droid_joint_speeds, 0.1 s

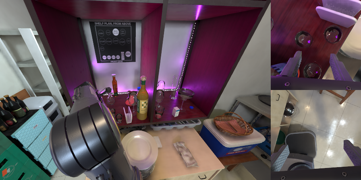R joints -13 -11 2 93 -22 93 11, 333 -270 505, 17 0 -99, 0 -100 0, 110. L joints 64 -20 -23 101 15 67 -94, 115 557 418, 39 18 -90, 3 -98 -18, 56. Torso joints 590. Base. Head 58 30. Camera 19 77 839, 47 73 -50, 84 -54 0

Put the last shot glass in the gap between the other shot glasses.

[0.00, 0.00, 0.00, 0.00, 0.00, 0.00, -0.01, 0.00, 0.02, 0.10, 0.25, -0.10, -0.32, -0.03, 0.19, 0.49, 0.000, 0.000, 0.000, 0.00, 0.00, 0.00]
